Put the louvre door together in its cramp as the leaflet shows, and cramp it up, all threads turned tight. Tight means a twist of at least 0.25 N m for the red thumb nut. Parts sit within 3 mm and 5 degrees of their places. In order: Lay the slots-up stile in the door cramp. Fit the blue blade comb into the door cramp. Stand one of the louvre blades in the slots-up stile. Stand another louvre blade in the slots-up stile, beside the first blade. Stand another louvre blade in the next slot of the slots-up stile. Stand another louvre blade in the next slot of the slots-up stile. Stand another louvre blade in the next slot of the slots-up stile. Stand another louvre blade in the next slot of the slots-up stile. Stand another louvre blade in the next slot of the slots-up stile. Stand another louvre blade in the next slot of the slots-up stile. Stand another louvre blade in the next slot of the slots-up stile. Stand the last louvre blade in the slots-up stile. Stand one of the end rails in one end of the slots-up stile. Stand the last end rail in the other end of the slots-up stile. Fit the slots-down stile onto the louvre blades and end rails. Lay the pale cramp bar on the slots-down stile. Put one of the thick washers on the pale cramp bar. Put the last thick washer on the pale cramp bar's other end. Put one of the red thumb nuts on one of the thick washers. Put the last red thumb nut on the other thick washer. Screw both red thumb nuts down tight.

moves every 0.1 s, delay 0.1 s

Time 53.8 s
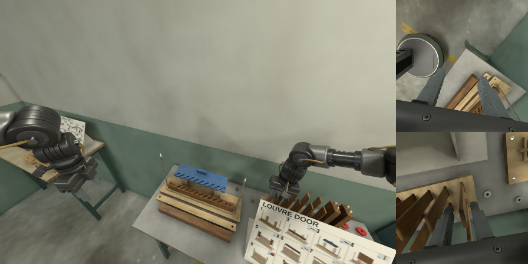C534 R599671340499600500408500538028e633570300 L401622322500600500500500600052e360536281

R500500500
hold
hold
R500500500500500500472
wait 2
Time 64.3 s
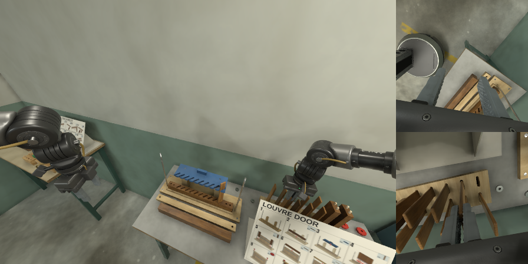C534 R610662335500600501407500537006e640564291 L401623322500600500500500600052e360536281

R466463507500508500500e488480515
R450467507499512500500e477481527
R438474504499515500500
R433484497499516500500
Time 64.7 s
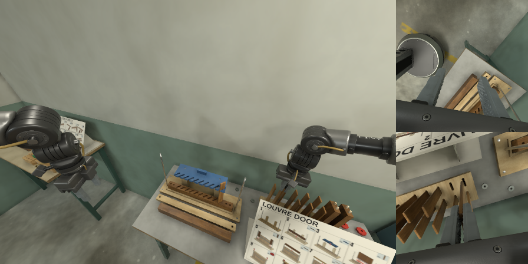C534 R596648338500600501413499549006e637556296 L401622322500600500500500600052e360536281

R432491491500516500500
R432496485500517500500e458496536
R432500483500517501500e455497535
R432504484499516501500e445492536
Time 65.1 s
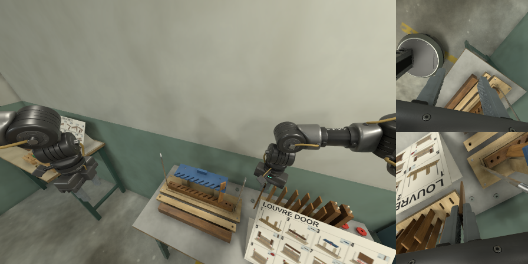C534 R570645334501600501425500567006e623553310 L401622322500600500500500600052e360536281

R431508489499516501500e440494535
R430510498500515500500e435500533
R432512508500515500500e434509528
R434513518500513500500e434512523
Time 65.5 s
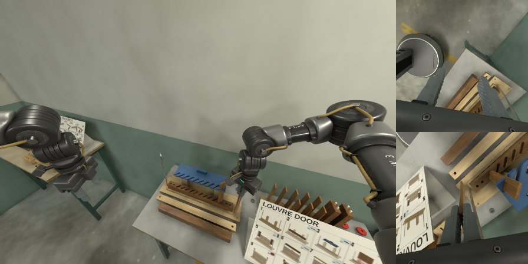C534 R541648333500600500442500582006e595552327 L402622322500600500500500600052e360535281

R438514527500513501500e437513517
R444515532500511501500
R453512533501510501500
R465508528501509500500
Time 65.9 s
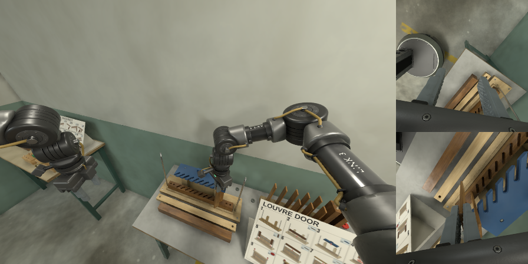C534 R521653342500600499454501589006e577556332 L402622322500600500500500600052e360535281

R479505519501507500500
R492502509
hold
R502499501
